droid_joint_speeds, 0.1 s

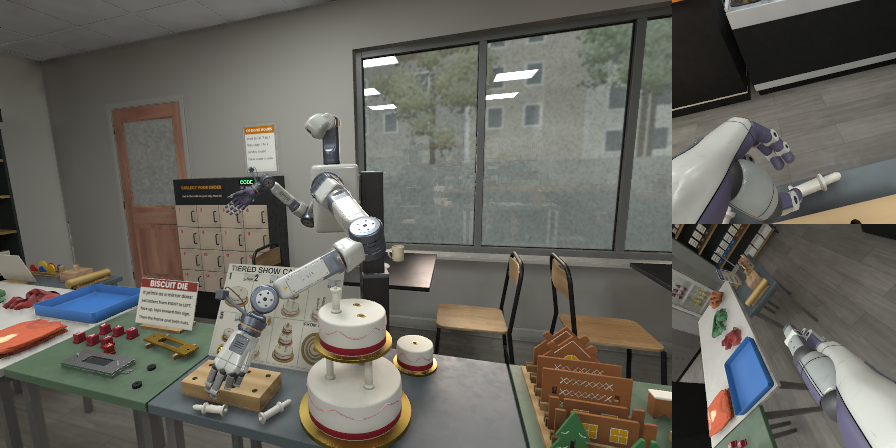R joints 24 49 2 123 50 -78 122, 579 -304 431, 64 72 -28, 54 -67 -51, 30, tips 55 104 74, 27 143 97, 4 153 102, -17 145 98, -40 123 85. L joints -48 60 33 85 48 -37 80, 343 713 90, 39 -20 -90, -21 -97 12, 29, tips 15 -24 124, 23 -68 126, 6 -68 126, -10 -40 66, -22 -39 60. Torso joints 787. Base. Camera 56 1472 588, -1 -99 -16, -100 2 -4

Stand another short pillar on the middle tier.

[0.01, 0.00, 0.00, 0.00, 0.00, 0.00, 0.00, 0.70, 0.000, 0.000, 0.000, 0.000, 0.000, 0.000, 0.000, 0.000, 0.000, 0.000, 0.000, 0.000, 0.000, 0.000, 0.000, 0.14, -0.02, -0.18, -0.08, -0.07, 0.07, 0.02, 0.70, 0.000, 0.000, 0.000, 0.000, 0.000, 0.000, 0.000, 0.000, 0.000, 0.000, 0.000, 0.000, 0.000, 0.000, 0.000, -0.001, 0.000, 0.000, 0.00]
